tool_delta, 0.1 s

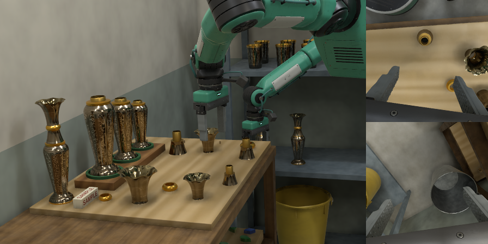R 240 647 2119, 0 100 0, -67 0 -74, 110. L 57 409 1531, 0 100 0, -56 0 -83, 85. Base. Camera 1394, -1 24 97, 100 6 0

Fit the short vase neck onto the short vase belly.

R500500500 L530488534501501504500 B500500500
